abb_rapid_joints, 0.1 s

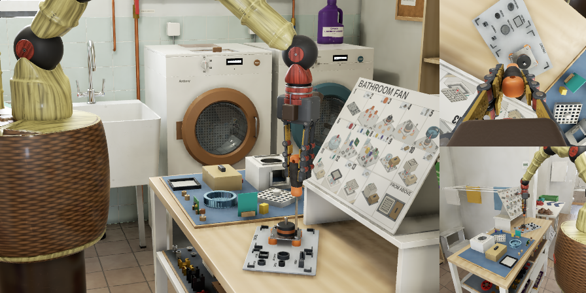R joints 58 38 25 66 0 50 108, 409 -600 200, 0 0 -100, -24 97 0, 31. Torso joints 396. Base. Camera -640 -1631 616, 60 76 -24, 78 -62 0
MoveAbsJ [57.7,37.7,25.3,66.0,0.0,50.4,108.4], vmax, fine, tool0;
g_MoveTo 30.6;
Set_torso [396.2];
Set_base [0.0,0.0,0.0];

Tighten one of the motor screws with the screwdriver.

MoveAbsJ [57.9,37.9,25.2,65.7,0.1,50.7,79.6], vmax, fine, tool0;
g_MoveTo 21.3;
